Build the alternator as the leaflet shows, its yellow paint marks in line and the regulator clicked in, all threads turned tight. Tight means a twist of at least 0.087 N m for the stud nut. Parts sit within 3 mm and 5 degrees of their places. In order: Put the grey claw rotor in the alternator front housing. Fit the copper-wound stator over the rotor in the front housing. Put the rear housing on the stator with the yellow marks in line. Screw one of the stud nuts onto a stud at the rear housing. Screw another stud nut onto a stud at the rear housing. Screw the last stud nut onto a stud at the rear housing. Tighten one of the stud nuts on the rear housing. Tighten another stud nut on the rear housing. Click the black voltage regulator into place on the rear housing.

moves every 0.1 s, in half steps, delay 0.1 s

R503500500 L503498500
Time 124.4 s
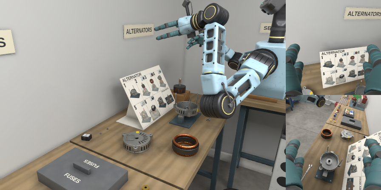C520 R583544569465540415406481530112t519434631i519566631m481566631r481434631e660572610 L528517484438527573575493566111t519566631i519434631m481434631r481566631e564573416

R503494500 L503492500
R503480500e497480500 L503478500e500480500
R503460500e500462500 L504462498e500464500
R504448498e500450500 L506450500e500450500
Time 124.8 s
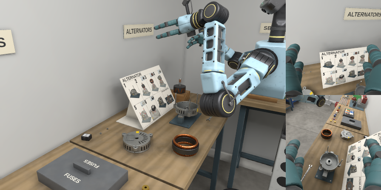C520 R583542569465540415406481530112t519434631i519566631m481566631r481434631e660572610 L528515484438527573575492566111t519566631i519434631m481434631r481566631e564571416

R506448500e500448500 L506448500e500450500
R506458500e501456499 L504456501e501458501
R503474500 L503472500
hold
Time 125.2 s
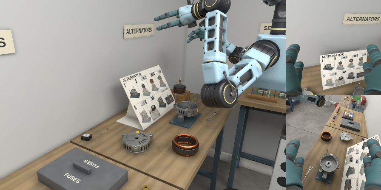C520 R584534569465540415406481530112t519434631i519566631m481566631r481434631e660562610 L528506484438527573575492566111t519566631i519434631m481434631r481566631e564562416

hold
R503498500 L503498500
hold
hold
B500500505
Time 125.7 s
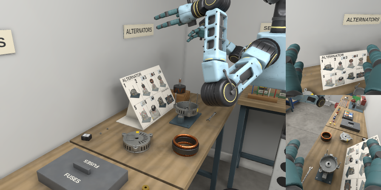C520 R583534569465540415406481530112t519434631i519566631m481566631r481434631e660562609 L528506484438527573575492566111t519566631i519434631m481434631r481566631e564562416

B500500518
B500500532
B500500537
B500500526
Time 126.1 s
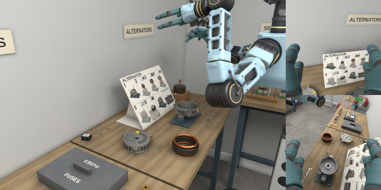C520 R580534565469540414405481525112t519434631i519566631m481566631r481434631e654562609 L529506478434528570571493570111t519566631i519434631m481434631r481566631e568562411

hold
hold
hold
hold
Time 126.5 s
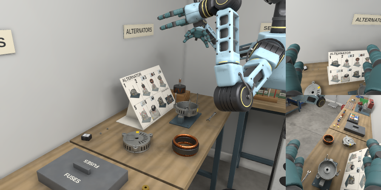C520 R576534560473541413404481520112t519434631i519566631m481566631r481434631e649562609 L529506471431527567568492573111t519566631i519434631m481434631r481566631e572562407

hold
hold
R500510511504504493500t500503501i500495502m500495502r500505502
R497524527511508485500t500517504i500474505m500474505r500526505
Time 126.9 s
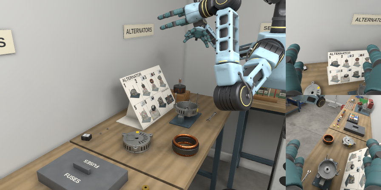C520 R577534561473541413404481521112t519434631i519566631m481566631r481434631e649562609 L529506471431527567568492573111t519566631i519434631m481434631r481566631e572562407

R494546548522516474500t500506502i500491503m500491503r500509503
R490562564532524465500t500519503i500470503m500470503r500530503
R488578578545534460500t500500499i500500499m500500499r500500499
R487588588555544461500t500514500i500478499m500478499r500522499
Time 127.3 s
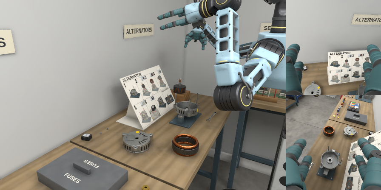C520 R575542569473556422404493528078t519450635i519544636m481544636r481456636e651557611 L529506471431527567568492573111t519566631i519434631m481434631r481566631e572562407

R486596593566554466500t500495498i500507498m500507498r500493498
R486600593574560473500t500488496i500519495m500519495r500481495
R485602590576564483500t500485497
R484602588573566488500
